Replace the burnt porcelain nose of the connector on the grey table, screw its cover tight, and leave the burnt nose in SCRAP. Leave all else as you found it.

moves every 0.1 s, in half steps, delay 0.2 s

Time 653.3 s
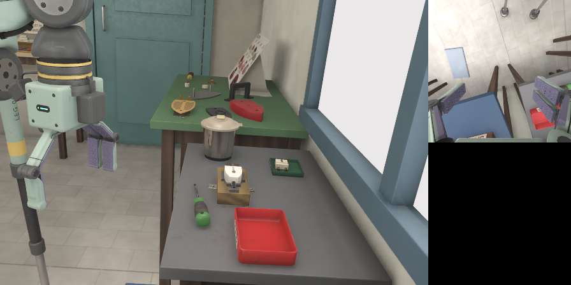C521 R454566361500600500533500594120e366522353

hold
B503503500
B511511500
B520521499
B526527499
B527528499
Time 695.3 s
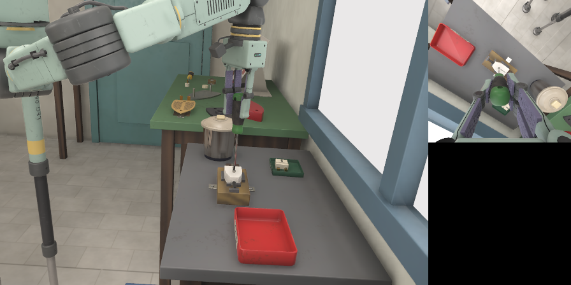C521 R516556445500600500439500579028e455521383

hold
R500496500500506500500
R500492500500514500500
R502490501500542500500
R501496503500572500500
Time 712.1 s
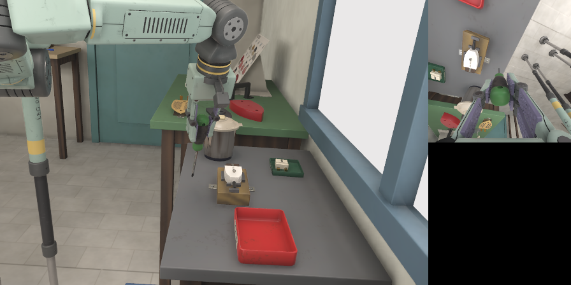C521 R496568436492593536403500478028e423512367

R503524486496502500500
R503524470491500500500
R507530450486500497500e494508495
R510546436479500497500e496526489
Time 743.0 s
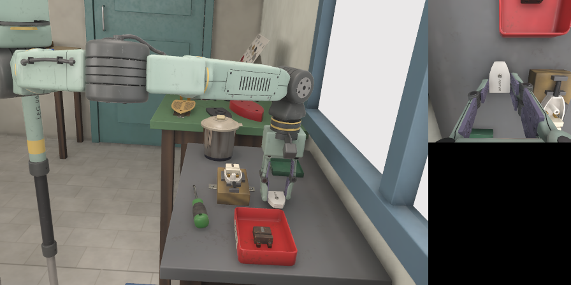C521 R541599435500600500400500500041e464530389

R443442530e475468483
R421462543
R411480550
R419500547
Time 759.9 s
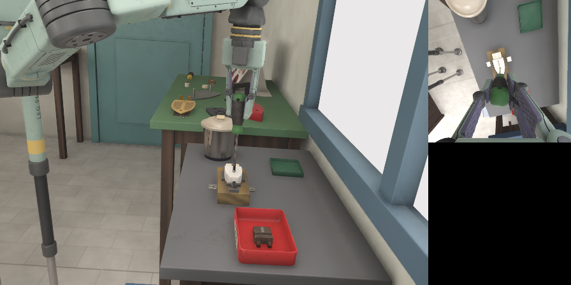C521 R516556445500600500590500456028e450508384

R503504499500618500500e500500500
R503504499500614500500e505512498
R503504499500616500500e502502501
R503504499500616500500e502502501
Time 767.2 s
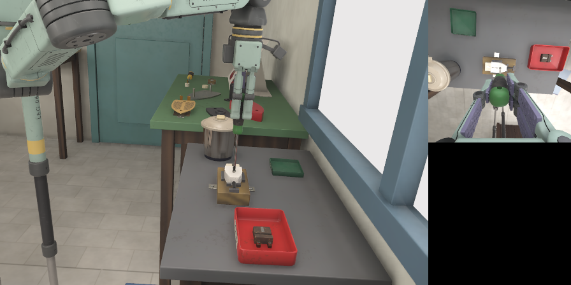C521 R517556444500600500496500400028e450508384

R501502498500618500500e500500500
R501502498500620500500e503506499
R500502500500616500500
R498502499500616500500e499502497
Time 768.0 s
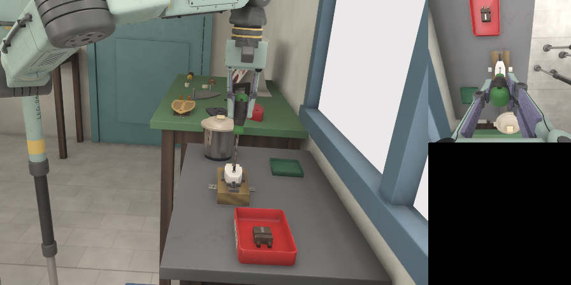C521 R517556444500600500401500513028e450508384

R500492500500508500500
R500492500500462500500
R500494500500428500500
R502498501500404500500
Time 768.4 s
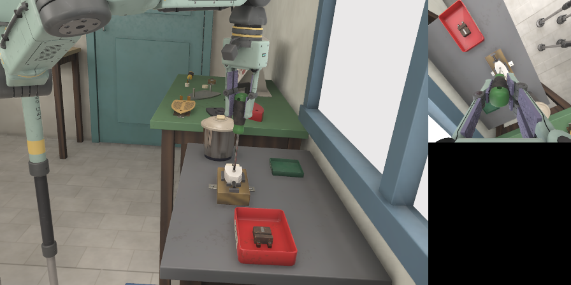C521 R517555444500600500412500547028e449505385

R504500502500390500500e519538494
R502500501500388500500
R501500503500384500500e513524497
R501500503500382500500
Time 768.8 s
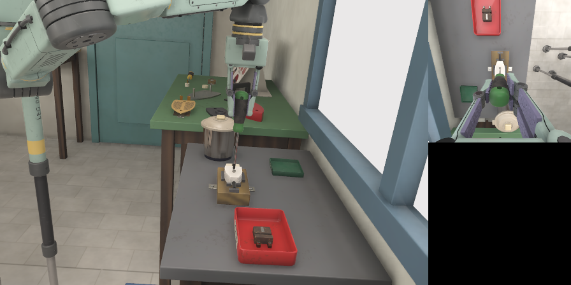C521 R517555444500600500400500491028e451510384

R499500502500384500500
R499500502500384500500
R499500502500382500500e502504501
R499500502498382499500
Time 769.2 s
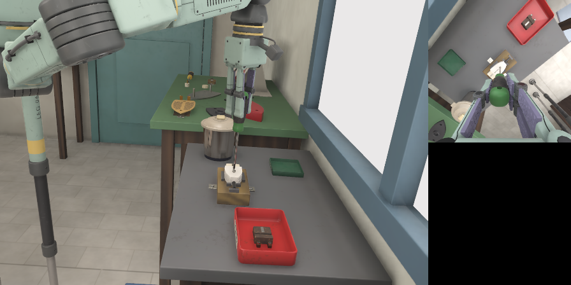C521 R517555444500600500447500415028e454516383

R499498502500382500500e496498498
R497500501500382500500e498498499
R497500501500384500500
R497500501500382500500e498498499
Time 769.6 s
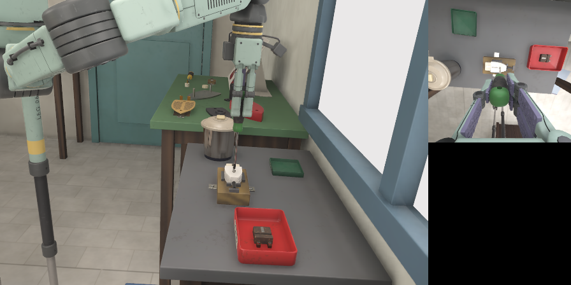C521 R517555445500600500517500402028e454517384

R500500500500384500500
R498500499500382500500e496490500
R498500499500384500500e496496498
R498500499500384500500
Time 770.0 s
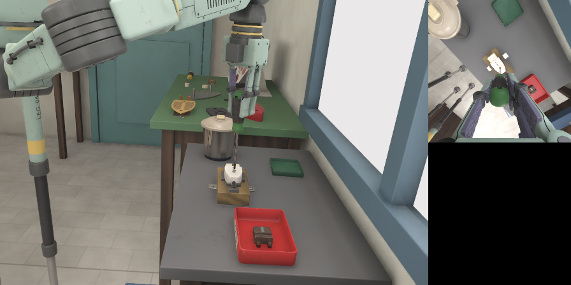C521 R517555445500600500584500446028e454517383

R499500497500382500500e498500499
R499500497500382500500
R499498497500386500500e496492500
R498500499500396500500e496490500
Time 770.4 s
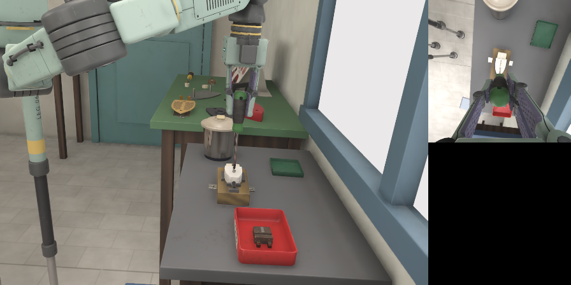C521 R516555444500600500594500535028e454517383

R501500498500410500500
R501500498500444500500
hold
R500500500
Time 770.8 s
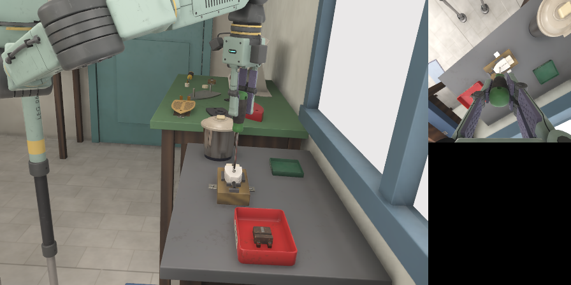C521 R516555444500600500550500587028e453517383

hold
hold
R500502500
R502506501
R502508501
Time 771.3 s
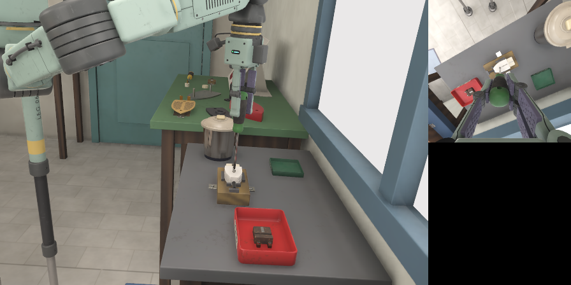C521 R516555444500600500547500588028e453517383

R500508500
hold
hold
hold
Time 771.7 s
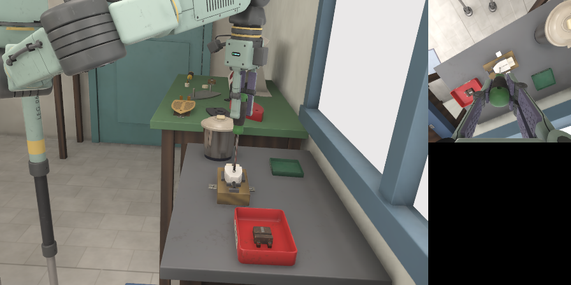C521 R516556444500600500547500588028e454517383

R500502500500534500500
R499502502500570500500
R499502502500598500500
R499502502500608500500
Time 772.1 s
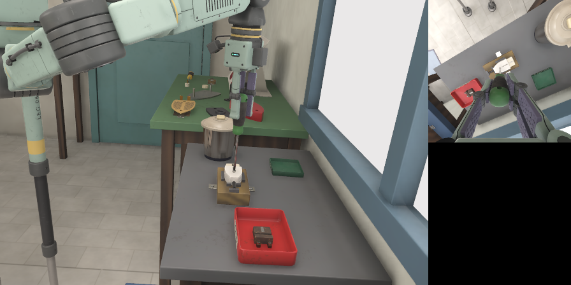C521 R516556444500600500553500585028e453517383

R501502503500618500500
R501502503500618500500
R502502501500618500500e496484504
R502502501500618500500
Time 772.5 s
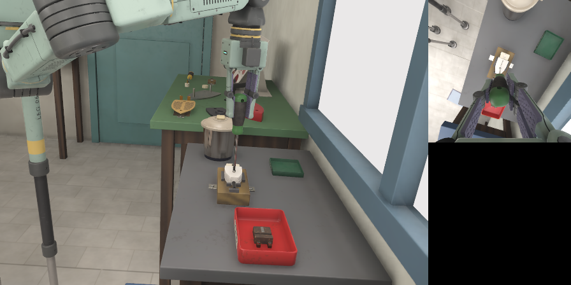C521 R516556445500600500599500516028e450509384

R502502501500620500500e504506500
R502502501500618500500
R502502501500620500500e503506499
R503502499500620500500e502500501
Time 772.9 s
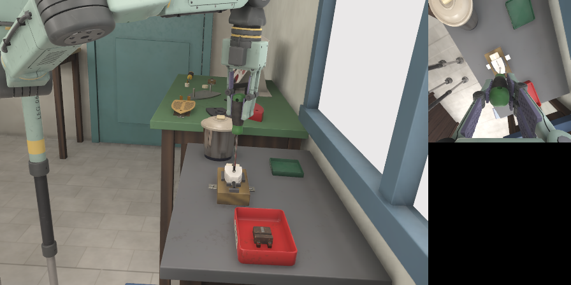C521 R516556445500600500578500438028e450508384

R503502499500618500500e504508500
R503502499500618500500e502502501
R503502499500618500500e499496502
R501502498500618500500e500500500
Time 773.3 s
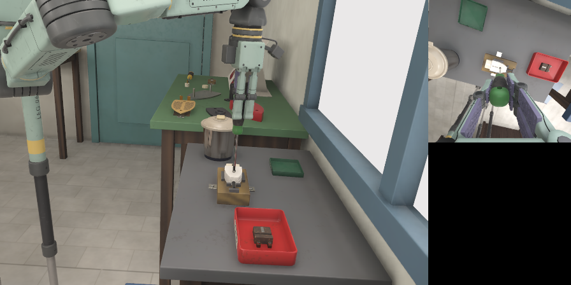C521 R517556445500600500506500400028e451509384

R501502498500620500500e500500500
R501502498500620500500e503506499
R501502498500618500500
R501502498500618500500e501504498
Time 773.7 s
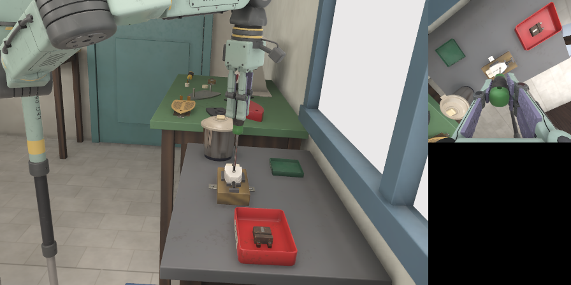C521 R517556444500600500430500428028e450508384

R499502497500618500500
R498502499500618500500e492484503
R498502499500606500500
R500502500500588500500e500500500
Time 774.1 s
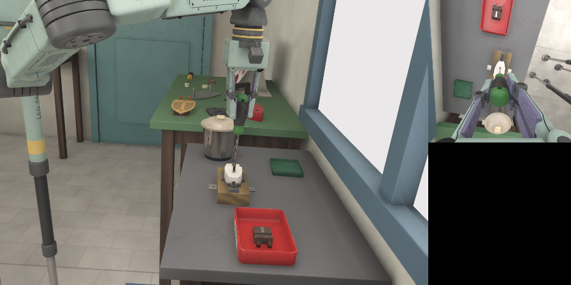C521 R517556444500600500400500492028e450508384

R500496500500550500500
R500492500500508500500e506514496
R500490500500462500500e506516496
R502494501500430500500e512526495
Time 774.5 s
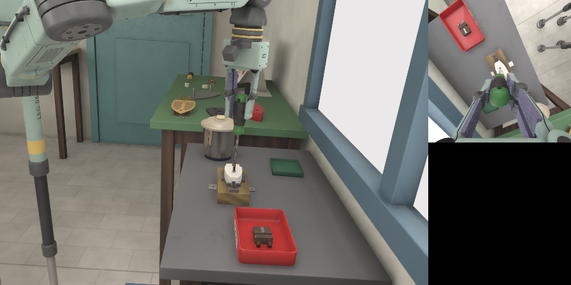C521 R517556444500600500414500551028e449506385

R502500501500404500500
R501500503500390500500e511522496
R501500503500384500500
R501500503500384500500
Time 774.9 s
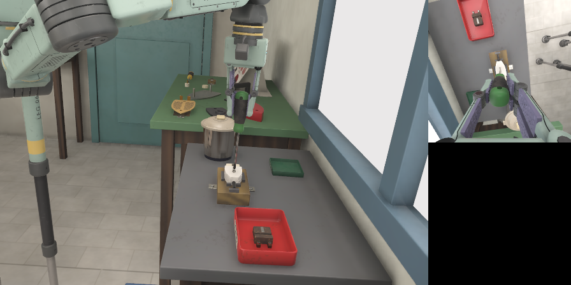C521 R517555444500600500401500510028e451510384

R501500503500382500500
R499500502500382500500
R499500502500384500500e502502501
R499500502500384500500
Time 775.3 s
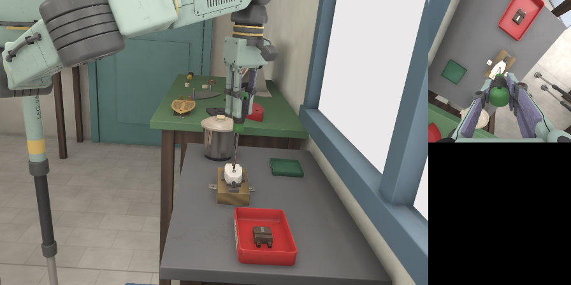C521 R517555444500600500431500427028e454517384

R499498502500384500500e497494501
R499500502500384500500e498498499
R498500499500382500500
R497500501500384500500e496498498
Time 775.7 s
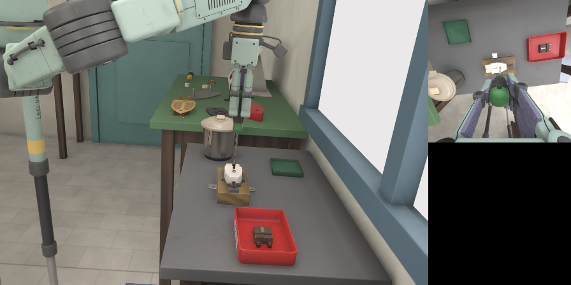C521 R517555445500600500507500400028e454516384

R497502501500382500500
R498498499500382500500e495496497
R498500499500384500500e496496498
R499500497500384500500
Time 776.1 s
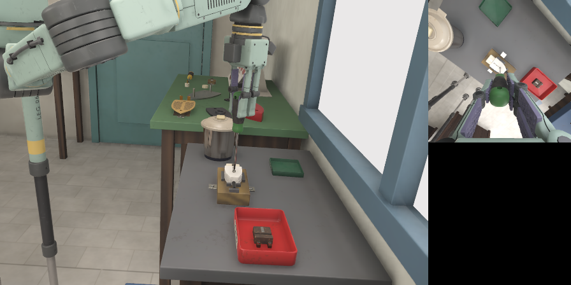C521 R517555445500600500571500430028e454517384

R498500499500384500500e496498498
R498500499500382500500
R498498499500382500500e496492500
R499500497500386500500e496494498
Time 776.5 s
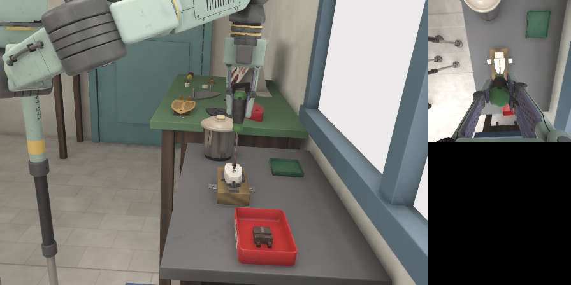C521 R516555444500600500600500504028e454517383

R502500496500394500500
R501500498500410500500e501504498
R500500500500446500500
R500498500500478500500
